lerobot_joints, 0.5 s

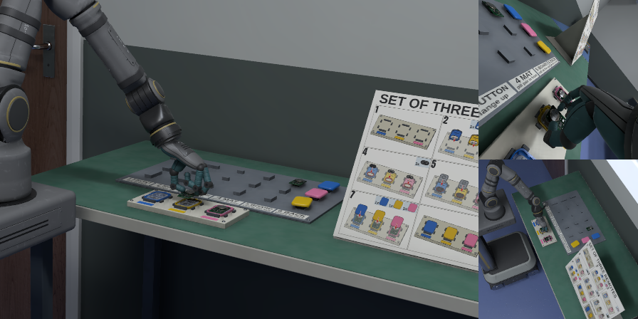R joints -8 17 -40 132 -54 26 109, 329 -259 25, 0 0 -100, -1 -100 0, 13, tips 14 21 91, 15 56 92, 5 37 56. Torso joints 485. Base. Camera -993 -1041 503, 86 44 -25, 47 -88 6
{"j1.pos": -7.7, "j2.pos": 17.1, "j3.pos": -40.0, "j4.pos": 131.6, "j5.pos": -54.4, "j6.pos": 26.2, "j7.pos": 108.8, "grip.pos": 16, "thumb_x.pos": 14.3, "thumb_y.pos": 21.0, "thumb_z.pos": 90.7, "index_x.pos": 14.8, "index_y.pos": 56.0, "index_z.pos": 91.5, "middle_x.pos": 5.3, "middle_y.pos": 36.9, "middle_z.pos": 55.7, "t1.pos": 485.1, "forward.pos": 0.0, "left.pos": 0.0, "turn_left.pos": 0.0}

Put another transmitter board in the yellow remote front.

{"j1.pos": -7.6, "j2.pos": 19.5, "j3.pos": -40.8, "j4.pos": 132.3, "j5.pos": -56.4, "j6.pos": 22.4, "j7.pos": 111.0, "grip.pos": 11, "thumb_x.pos": 13.4, "thumb_y.pos": 22.4, "thumb_z.pos": 89.5, "index_x.pos": 15.6, "index_y.pos": 51.3, "index_z.pos": 89.1, "middle_x.pos": 5.3, "middle_y.pos": 36.9, "middle_z.pos": 55.8, "t1.pos": 485.1, "forward.pos": 0.0, "left.pos": 0.0, "turn_left.pos": 0.0}
